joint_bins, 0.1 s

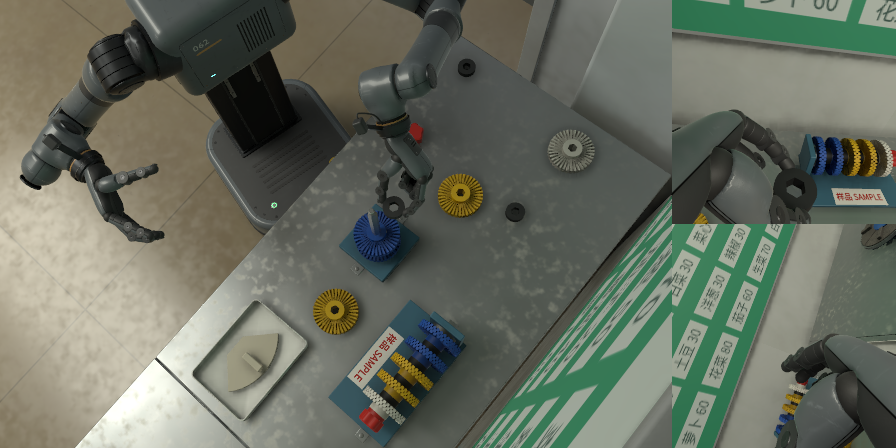R joints -25 33 60 143 -88 60 -88, 380 -306 390, 64 77 6, 74 -59 -34, 96, tips 17 -13 122, 29 106 123, 6 107 125, -18 107 121. L joints 47 49 -20 111 -133 81 -89, 602 69 266, 27 -62 -74, -87 -48 8, 23, tips 18 -19 124, 26 -71 125, 6 -45 64, -14 -43 56. Torso joints 579. Base. Camera 978 -137 1534, -31 7 -95, 55 82 -12

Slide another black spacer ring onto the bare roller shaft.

128 128 128 128 128 128 128 255 128 128 128 128 128 128 128 128 128 128 128 128 128 124 127 131 125 131 131 20 128 128 128 128 128 128 128 128 128 128 128 128 128 128 128 128
